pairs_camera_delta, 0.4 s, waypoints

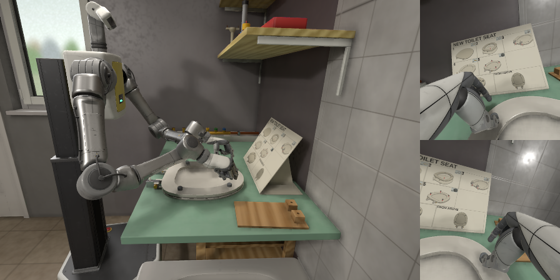R 85 161 917, 33 76 55, 91 -10 -41, 19, tips 15 26 134, 16 76 136, 7 47 80, -11 43 71. L 88 103 1106, 33 94 -4, -92 31 -26, 21, tips 15 -26 134, 16 -77 135, 7 -47 80, -11 -43 71. Base. Camera 1281, 2 -95 -30

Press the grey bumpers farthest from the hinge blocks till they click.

R: position x=+0 y=-1 z=-1 grip=+1 thumb thumb_x=+0 thumb_y=+0 thumb_z=+0 index index_x=+0 index_y=+0 index_z=+0 middle middle_x=+0 middle_y=+0 middle_z=+0 ring ring_x=+0 ring_y=+1 ring_z=-1 | L: position x=+0 y=+0 z=+0 rotation rx=-0.3 ry=+0.3 rz=+0.1 grip=+8 thumb thumb_x=+15 thumb_y=-75 thumb_z=-28 index index_x=+9 index_y=-74 index_z=-27 middle middle_x=-4 middle_y=-100 middle_z=+42 ring ring_x=-6 ring_y=-76 ring_z=+53 | base forward=+0 left=+0 turn_left=+0.0
